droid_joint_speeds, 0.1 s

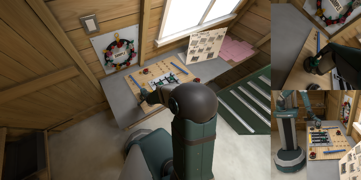R joints -75 39 124 -20 -2, 173 482 842, 2 0 -100, 22 97 0, 18, tips 16 23 124, 16 69 126, 6 43 74. Torso joints 654. Base. Head 63 63. Camera -31 230 1585, 21 41 -89, 89 -45 0

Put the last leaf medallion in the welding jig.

[0.00, 0.00, 0.00, 0.00, 0.00, 0.86, 0.000, 0.000, 0.000, -0.010, 0.040, -0.009, 0.000, 0.000, 0.000, 0.000, 0.000, 0.000, 0.00, 0.00, 0.00]
